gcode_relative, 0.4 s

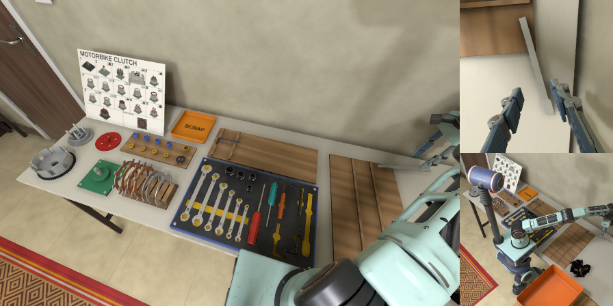R 608 -388 86, -1 1 -100, 97 23 -1, 46. Base. Camera -9 157 679, 58 18 -80, 30 -96 0

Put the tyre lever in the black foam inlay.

G91 G1 X1.1 Y-0.8 Z-4.4
